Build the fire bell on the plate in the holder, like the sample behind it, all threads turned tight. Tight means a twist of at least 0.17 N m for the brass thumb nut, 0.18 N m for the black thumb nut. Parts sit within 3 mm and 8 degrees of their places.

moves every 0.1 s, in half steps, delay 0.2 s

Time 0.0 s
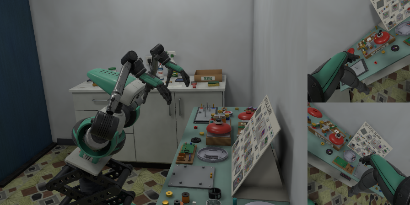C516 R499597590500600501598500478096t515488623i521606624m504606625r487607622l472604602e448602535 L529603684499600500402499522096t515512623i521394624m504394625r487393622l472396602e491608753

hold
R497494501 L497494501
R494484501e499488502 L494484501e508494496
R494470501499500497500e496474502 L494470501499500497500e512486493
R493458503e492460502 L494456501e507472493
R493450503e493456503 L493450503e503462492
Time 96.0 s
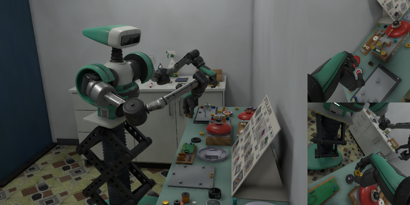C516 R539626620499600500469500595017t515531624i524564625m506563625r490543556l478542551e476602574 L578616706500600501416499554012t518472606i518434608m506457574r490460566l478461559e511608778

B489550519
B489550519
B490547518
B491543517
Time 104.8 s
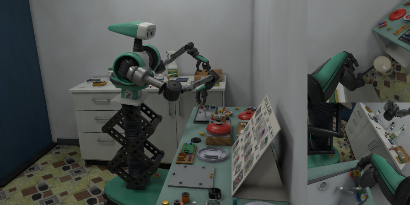C516 R573652752500600500453500588019t515531624i523565625m506564625r490540565l479539559e521611684 L589617828499600500406499533012t518472606i518434608m506457574r490460566l478461559e507608881

R498498499500624500500t502506498i500498499m500498499r500500497l501500497e438524423
R497498501502624501500t502507499m500496499
R498498503501622498500t502508498i499496499m500495498r500500497
R499496502504596498500t501504499i500498500m500497499r500500499
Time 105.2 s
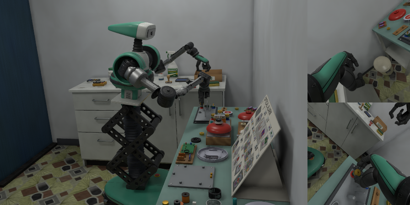C516 R573652752499600498521502598018t515532623i524566625m506566625r491540561l479539556e513616673 L588617828499600500406499533012t518472606i518434608m506457574r491460566l478461559e507608881

R499496502502554497500t500500499i500501500m500501500r500500502l500500501
R500498500501496498500t500499500m500502500r500500502
R500500500500436500500t500498500i500502500m500502500
R503500499500396500500t500499500l500500501
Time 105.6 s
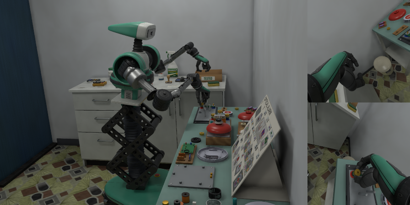C516 R572652752500600499566501575020t514531623i524567625m506566625r491540561l479539555e507618668 L588617828499600500406499533012t518472606i518434608m506457574r490460566l478461559e507608881

R502498501500380500500m500501500
R502498501500376500500t501502501i500497501m500501501r499501504l500500504
R502498501500376500500i500491501
R499498502502396501500i500496501
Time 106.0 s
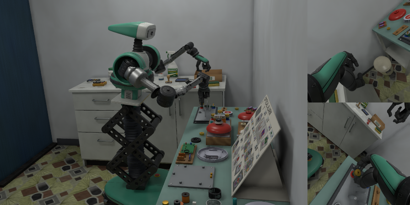C516 R573652752500600499505501600023t514530623i524568625m506568625r491540562l479539556e512615672 L588617828499600500406499533012t518472606i518434608m506457574r490460566l478461559e507608881

R499498502502438501500t500501500m500499500
R500498500500498500500t500506498i499500499m500497499l500500499
R498500499498564499500t500511497i499496498m500494498r500500497l500500497
R498500499498606499500t500513496i499495498m500494498l501500497
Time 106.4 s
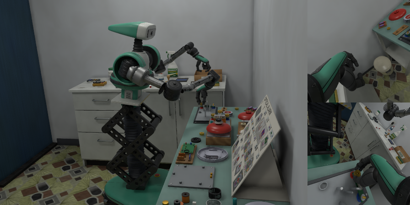C516 R573652752499600500451500587020t516531625i524564626m506568625r490540566l479539559e522610684 L589617828499600500406499533012t518472606i518434608m506457574r491460566l478461559e507608881

R498498499500622500500r500500497
R500498500500624500500i499493498m500494498r500500497l501501498
R499498502501622498500t502511497l501500498e449532464
R500498500503602499500r500500497l500500498
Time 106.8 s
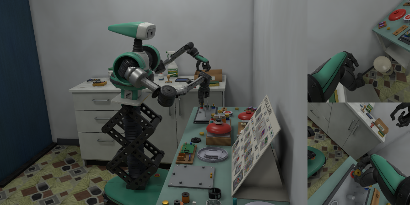C516 R573652752499600498528502596017t515533624i524564625m506566625r490540562l479539556e511616670 L588617828499600500406499533012t518472606i518434608m506457574r490460566l478461559e507608881

R502496501503560499500r500501497l500500498
hold
Rt501508498i499496499m500497499r500501497l500501498
R501498498t501509497m500497499l500501498
